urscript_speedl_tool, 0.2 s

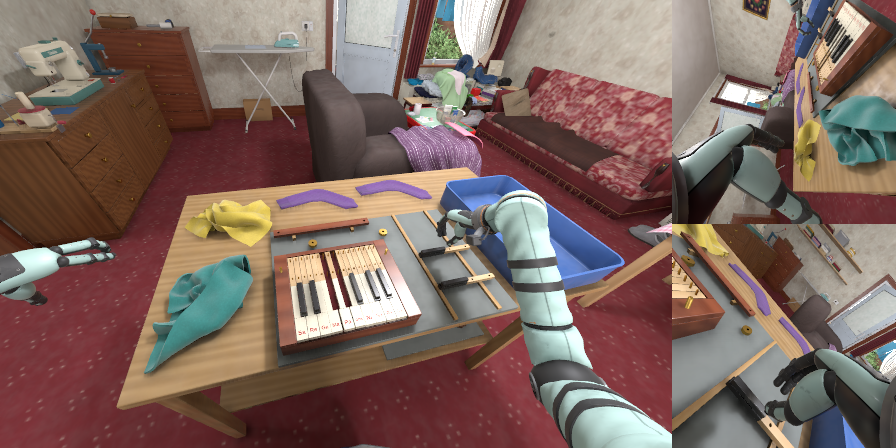R 308 452 437, -2 100 6, -31 -7 95, 18, tips 13 24 105, 20 55 105, 5 55 105. L -397 333 218, -20 87 46, -64 24 -73, 81, tips 13 10 103, 18 -89 104, 3 -90 105. Base. Head -12 33. Camera 547, 3 69 73, 100 -4 0

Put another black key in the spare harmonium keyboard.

speedl(in_tool([-0.019, -0.003, 0.083, 0.07, 0.00, 0.08]), a=5) # right
rq_move(197) # right
set_thumb([0.000, 0.000, 0.000]) # right
set_index([0.000, 0.000, 0.000]) # right
set_middle([0.000, 0.000, 0.000]) # right
speedl(in_tool([0.001, -0.001, -0.001, 0.00, 0.00, 0.00]), a=5) # left
rq_move(0) # left
set_thumb([0.000, 0.000, 0.000]) # left
set_index([0.000, 0.000, 0.000]) # left
set_middle([0.000, 0.000, 0.000]) # left
set_base([0.000, 0.000, 0.00])
set_head([0.00, 0.00])
